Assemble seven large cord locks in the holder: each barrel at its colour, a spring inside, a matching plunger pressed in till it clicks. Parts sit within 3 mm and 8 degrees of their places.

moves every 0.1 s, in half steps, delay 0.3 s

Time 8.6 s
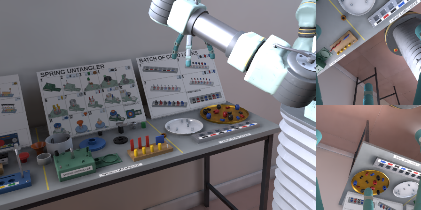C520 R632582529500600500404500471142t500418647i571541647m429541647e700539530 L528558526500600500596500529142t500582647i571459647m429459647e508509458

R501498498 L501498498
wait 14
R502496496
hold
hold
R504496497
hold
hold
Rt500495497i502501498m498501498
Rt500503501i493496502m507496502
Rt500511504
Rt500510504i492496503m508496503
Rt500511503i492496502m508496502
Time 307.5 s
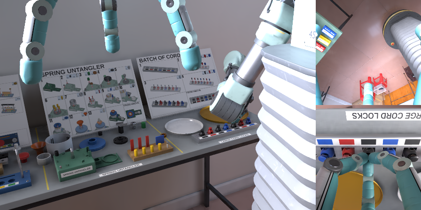C520 R572627539500600501400500509002t500491646i508504646m492504646e551586475 L489515328500600500485500599142t500582647i571459647m429459647e552466299

R527454513
R537466516m500499500
R542480519e498490539
R537490516e500492531
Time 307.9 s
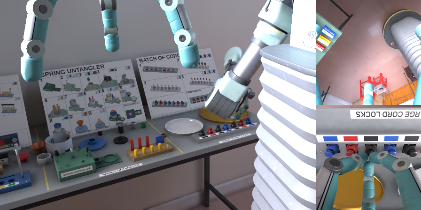C520 R573622540500600500400500509003t500490647i508505647m492505647e548584478 L488515329500600500485500599142t500582647i571459647m429459647e552466299

R523496511
hold
hold
R503498499
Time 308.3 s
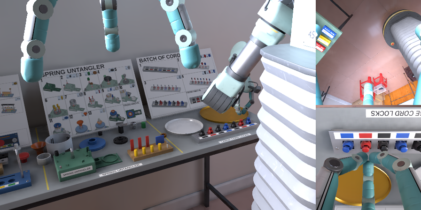C520 R579619543500600500400500509003t500490647i508505647m492505647e547582485 L489515328500600500485500599142t500582647i571459647m429459647e552466299

hold
R503500499
R504514500
R505528498
R504536497
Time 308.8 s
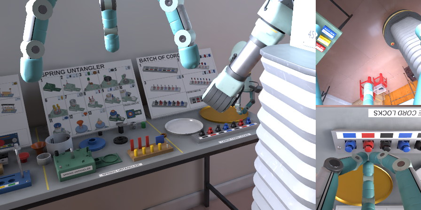C520 R580619543501600500400501509003t500490647i508505647m492505647e547581486 L488515328500600500485500599142t500582647i571459647m429459647e552466299

R502532496
R501520498
R502512501
hold
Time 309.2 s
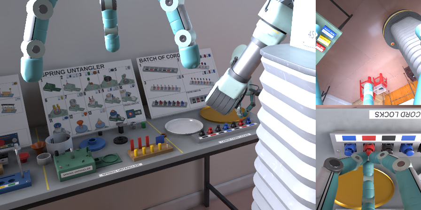C520 R581623543501600500400501509003t500490647i508505647m492505647e550584484 L489515329500600500485500599142t500582647i571459647m429459647e552466299

R502502501502498501500t500500499
R503500499500486500500
R503500499500476500500
R503500499499478502500m500501500
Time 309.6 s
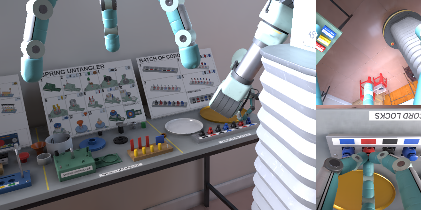C520 R581626543501600500400501509003t500490647i508505647m492504646e552585482 L489515328500600500485500599142t500582647i571459647m429459647e552466299

R502502501
R502506501
R502512501500498500500m499501501
R503516499m499502501
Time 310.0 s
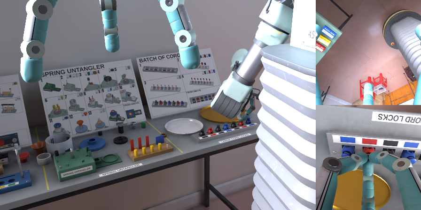C520 R581626543501600500400501500003t500490646i508505647m492504646e553586482 L489515328500600500485500599142t500582647i571459647m429459647e552466299

R501520498
Rt500500501
R501514498i498500499m499501501
R503504499t500504498i493497496m505498498
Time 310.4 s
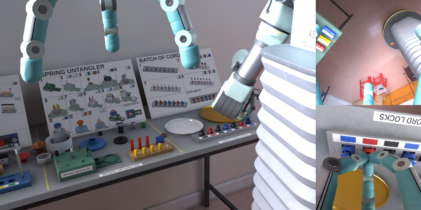C520 R581627543500600500400500497003t500490646i508504646m492504646e554586482 L489515328500600500485500599142t500582647i571459647m429459647e552466299

R503490499i493496496m505497497
R507472504498502499500t500504498
R514456507498506499500t500504498i493496496m506497497
R527454513500512500500t500505498i492496496m507496497
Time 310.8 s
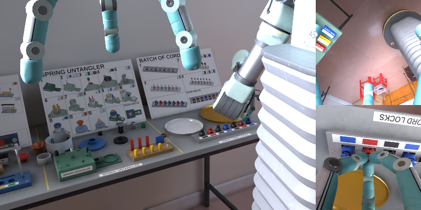C520 R581627543500600501400500497002t500491646i508504646m492504645e555586481 L489515328500600500485500599142t500582647i571459647m429459647e552466299

R539466517500516500500t500506497i491496495m508496496
R542480519500516500500i490495495m509495495
R539492517500514500500t500498501i502502501m498502502
R525496512
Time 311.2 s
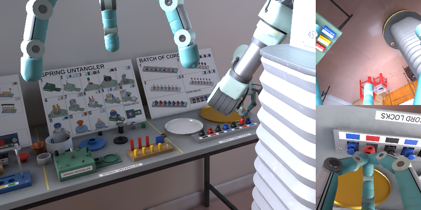C520 R583621544500600500400500500000t500492645i507503645m493503645e551583486 L488515329500600500485500599142t500582647i571459647m429459647e552466299

R513498506
hold
hold
hold
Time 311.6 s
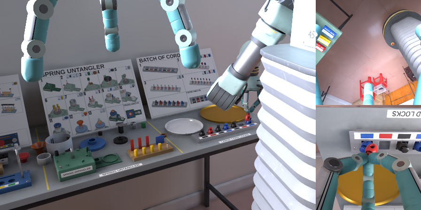C520 R589619547500600500400500508002t500491646i508504646m492504646e552582492 L489515329500600500485500599142t500582647i571459647m429459647e552466299

hold
R503498499
Rt500497500i502501500m498501499
R503498499500488500500t500489500i509506500m491505499
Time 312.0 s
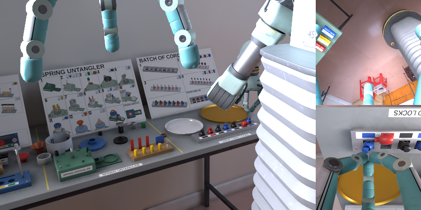C520 R589619547500600500400500509004t500490646i509505646m491505647e552582493 L488515329500600500485500599142t500582647i571459647m429459647e552466299

R503498499500472500500t500486500i512507500m488507500e500500500
R504500502500450500500
R504504502499436502500e508506497
R504510502500436500500
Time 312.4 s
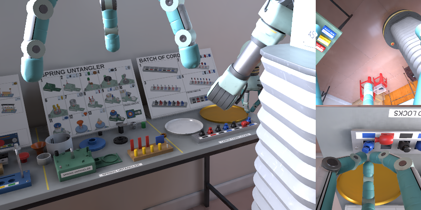C520 R589619547500600500400500507010t500486646i511506646m489506646e552582493 L489515329500600500485500599142t500582647i571459647m429459647e552466299

R504516500500444500500
R503514499500462500500
R503506499
hold
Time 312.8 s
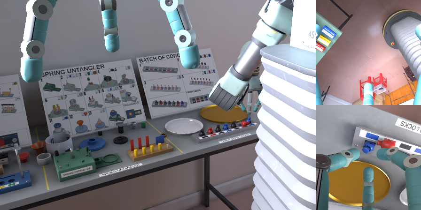C520 R590620548500600500403500474032t500476646i520512646m479512647e554583492 L488515329500600500485500599142t500582647i571459647m429459647e552466299

hold
R502512501
R500524500
R500532500
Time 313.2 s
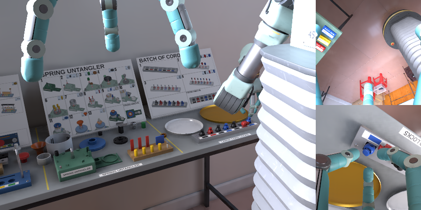C520 R590622547500600500409500458032t500476646i521512646m479512647e557585491 L489515329500600500485500599142t500582647i571459647m429459647e552466299

R500532500
R502528501
R503524499
R501518498
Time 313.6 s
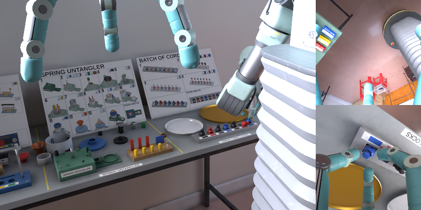C520 R590625548500600500409500458032t500476646i521512646m479512647e560587489 L488515329500600500485500599142t500582647i571459647m429459647e552466299

R499516497i501502501
Ri502504503
R499512502i503505504
Ri504507504
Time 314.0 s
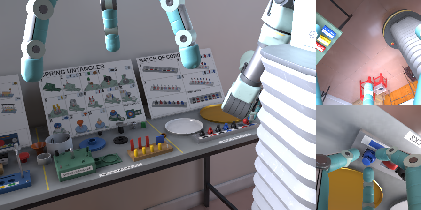C520 R590629548500600500409500458031t500476646i520510645m479512647e563589487 L489515328500600500485500599142t500582647i571459647m429459647e552466299

Ri505509504
R497508501i506510505
Ri506511505
Ri507512505
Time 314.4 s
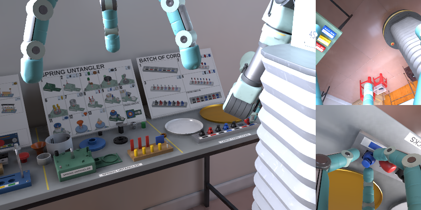C520 R590630547500600499409500458029t500476646i518507644m479512647e563589486 L489515328500600500485500599142t500582647i571459647m429459647e552466299

Rt500504500i501506504m504498500
R495510497t500505500i498503502m505497500
Rt500505500i498502502m505497500
R495510497t500501500i500504501m502499499
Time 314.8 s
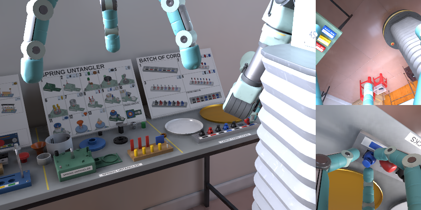C520 R590630548500600500409500458030t500476646i519508645m479512647e563589487 L489515328500600500485500599142t500582647i571459647m429459647e552466299

Rt500503499i496498499m505497498
Rt500503499i496498498
hold
Rt500503499
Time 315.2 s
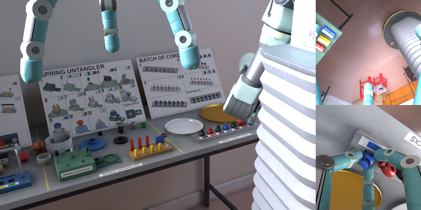C520 R589631547500600500409500458022t500481647i517510646m484509647e564590485 L488515328500600500485500599142t500582647i571459647m429459647e552466299

hold
hold
Rt500501500i499499500m501499500
Rt500499500i500499500m500499500
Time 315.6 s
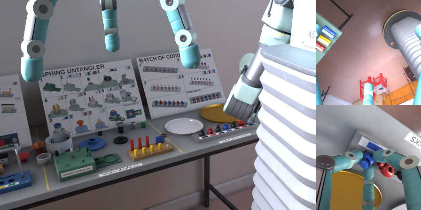C520 R589631547500600500409500458019t500482646i515509645m486509646e564590485 L489515328500600500485500599142t500582647i571459647m429459647e552466299

R502490501i501501500m499501500
R502476501t500499500
R502458501500504500500
R502442501500514500500m499500500
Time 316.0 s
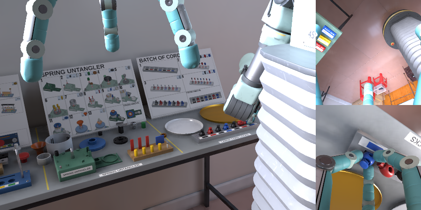C520 R589631547500600500409500458019t500481646i515509646m485509646e564590485 L488515329500600500485500599142t500582647i571459647m429459647e552466299

R502440501500534500500i501500500m498501500
R502452501500556500500t500499500i501500501
R503470499500568500500i502501501
R502486501500568500500
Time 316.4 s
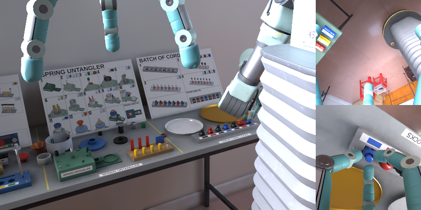C520 R589626547500600500408500461021t500480646i516509645m484509646e559587488 L489515329500600500485500599142t500582647i571459647m429459647e552466299

R503494499500552500500
R503498499500530500500
hold
hold
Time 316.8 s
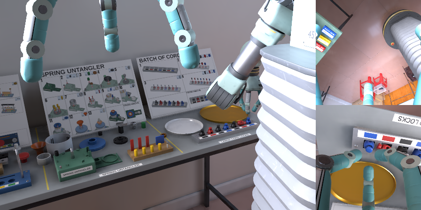C520 R589619547500600501400500496024t500480646i517510646m483510646e551581493 L488515329500600500485500599142t500582647i571459647m429459647e552466299

hold
Rt500505500i496498500m503498500
hold
Rt500505500i496498500m504498500
Rt500505500i496497500m504498500
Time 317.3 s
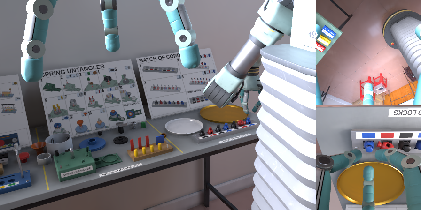C520 R589619547500600501400500509025t500480646i518510646m483510646e549580494 L489515329500600500485500599142t500582647i571459647m429459647e552466299

Rt500505500i496497500m504498500
Rt500505500i496497500m504497500
Ri496498500m504497500
Rt500502499i496498498m503498498
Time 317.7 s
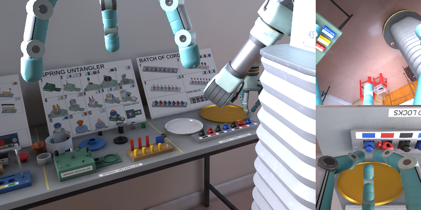C520 R589619547500600501400500509016t500485646i514508646m486508646e549580494 L489515329500600500485500599142t500582647i571459647m429459647e552466299

Rt500506497i492496496m507496496
Rt500500501i499500500m501500500
Rt500499501
hold
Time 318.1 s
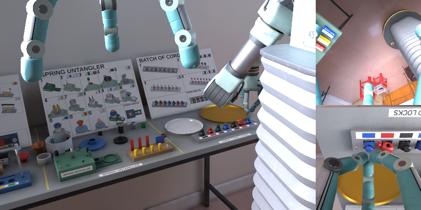C520 R589619547500600501400500509004t500491646i509505646m491505646e549580494 L489515329500600500485500599142t500582647i571459647m429459647e552466299

Rm500500501
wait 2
R501512498
R499528497497500501500
R499534497
R501530498
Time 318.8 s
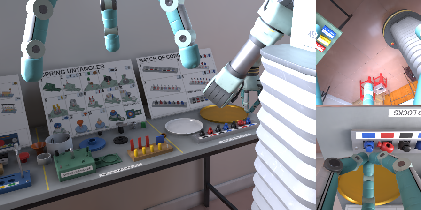C520 R589619547500600501400500509003t500491647i508505646m492505647e549580494 L489515329500600500485500599142t500582647i571459647m429459647e552466299

R503520499
R503512499
hold
R502500501502496501500
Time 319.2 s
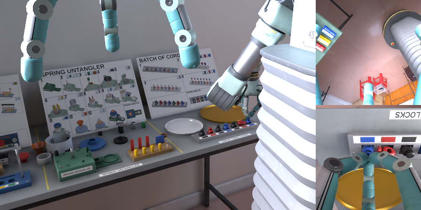C520 R589625547500600499400500509003t500491647i508505646m492505647e552582491 L489515329500600500485500599142t500582647i571459647m429459647e552466299

R502500501502480501500
R502500501500464500500
R503500499500452500500t500499500i501500500
R503500499500450500500
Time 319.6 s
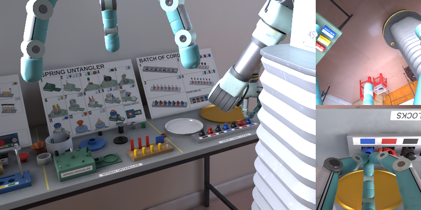C520 R589626547500600500400500508002t500491646i508505646m492505647e553583490 L489515328500600500485500599142t500582647i571459647m429459647e552466299

R501500498500464500500i501500501
hold
R500506500
R502512501t500500501
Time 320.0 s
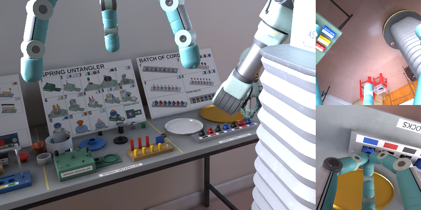C520 R589626547500600500401500484003t500491646i508505646m492505647e556585489 L489515328500600500485500599142t500582647i571459647m429459647e552466299

R502516501
R502518501t500499501
R500518500499500502500
R500514500
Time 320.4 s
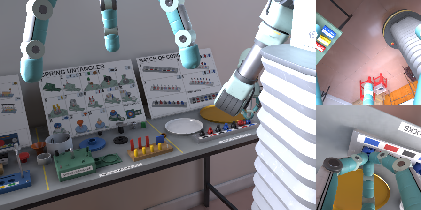C520 R589627547500600500403500476003t500491646i508505647m492505646e557586488 L489515328500600500485500599142t500582647i571459647m429459647e552466299

R500504500m499499500
R500490500i500499500
R496470498498506499500
R491452496500514500500
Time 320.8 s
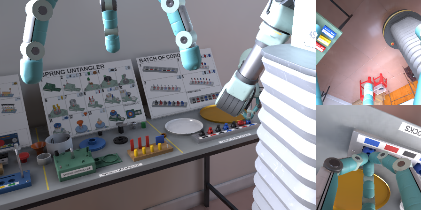C520 R589627547500600500403500476003t500491646i508505647m492505646e558586488 L489515328500600500485500599142t500582647i571459647m429459647e552466299

R482448491500530500500
R473458487500542500500m500501500
R469474485500546500500t500501500
R473488487500540500500
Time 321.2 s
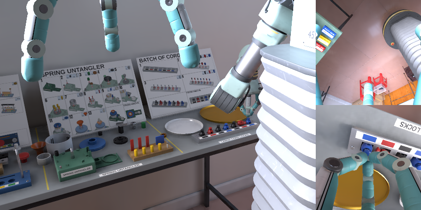C520 R588622547500600500402500480004t500490647i509504647m491504646e554584490 L488515329500600500485500599142t500582647i571459647m429459647e552466299

R485496490500526500500
hold
hold
hold
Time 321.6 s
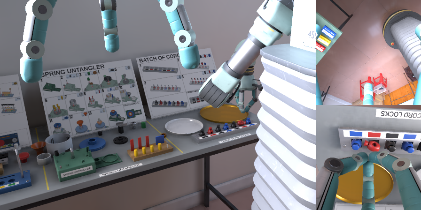C520 R583618544500600500400500506003t500491647i509504647m491505646e545579490 L488515328500600500485500599142t500582647i571459647m429459647e552466299

hold
R489480495t500496500i503502500m497502500
R476460490t500488500i510507500m490506500
R458434486t500480500i517511500m483510501e436448504
R450420484t500481499i517510500m483510500e420428508
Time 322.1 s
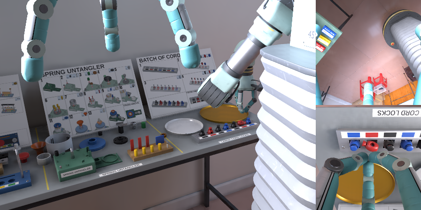C520 R582618544500600500400500509003t500491647i509504647m491505646e544578489 L489515329500600500485500599142t500582647i571459647m429459647e552466299

R451422482e421424506
R461436485e437434500
R478460489t500498500e463460498
R491480496
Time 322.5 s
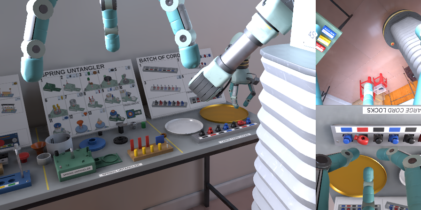C520 R576609542500600500400500509037t500472647i523513647m477513647e535571490 L489515329500600500485500599142t500582647i571459647m429459647e552466299

hold
hold
hold
hold
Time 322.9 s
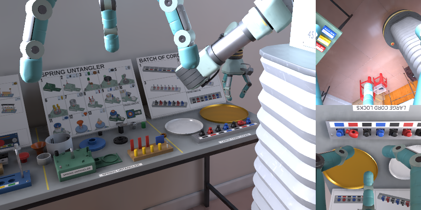C520 R570600540500600500400500509049t500467646i528516647m472517646e527562491 L488515328500600500485500599142t500582647i571459647m429459647e552466299

R504498502
R506498505502500501500
R511498510507502499500e512516493
R513498515511502496500e520528487
R516496521515502496500e529538483
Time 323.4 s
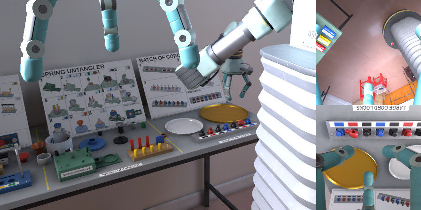C520 R570600540500600500400500509050t500467646i528516647m471517646e527562491 L488515329500600500485500599142t500582647i571459647m429459647e552466299

R518496527518500495500e537544483
R520494532522500495500e547552481
R520494532524500496500e557558479
R520492532526498497500e567564477
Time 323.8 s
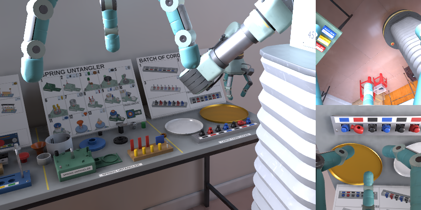C520 R572600543502600507401501510050t500467646i528516647m471517646e530566490 L489515329500600500485500599142t500582647i571459647m429459647e552466299

R520490532528496498500e579566476
R519492529528492498500e591566473
R516494526525490499500e603566473
R513494520522486500500e614562476
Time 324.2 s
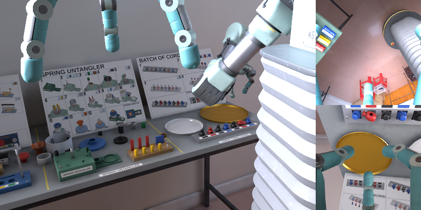C520 R575599549505598519401503510050t500467646i528516647m471517646e539576487 L489515329500600500485500599142t500582647i571459647m429459647e552466299

R509496518520484501500e623556480
R505498513516482503500e632548485
R503502508513480504500e637538489
R501506498506480505500e643528495
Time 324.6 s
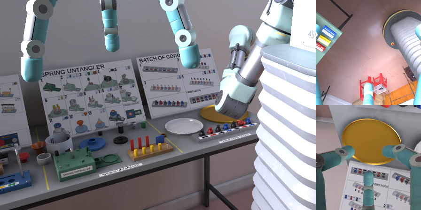C520 R578598554504593536400503504050t500467646i528516647m471517646e557587483 L489515328500600500485500599142t500582647i571459647m429459647e552466299

R498512495502480505500e643518504
R492516498496482507500e642504519
R489520504491484509500e636492531
R490524502487486509500e630478544
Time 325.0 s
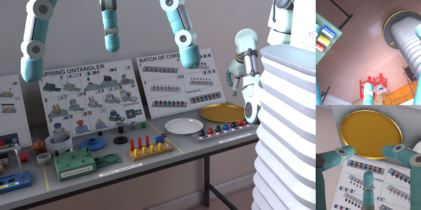C520 R578599556499590543400502494050t500467646i528516647m471517646e581594481 L489515328500600500485500599142t500582647i571459647m429459647e552466299

R493528496481490506500e623468549
R498534490478494505500e615460552
R504536487475498501500e606454552
R514538480472500497500e596450549
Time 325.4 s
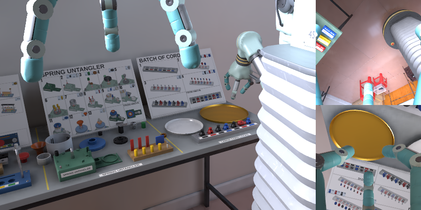C520 R576603556490592538402497483050t500467646i528516647m471517646e605594486 L489515328500600500485500599142t500582647i571459647m429459647e552466299

R523536476471502495500e586448547
R529534472471506495500e575448542
R533530474474508494500e566450537
R535526475477510493500e556454532
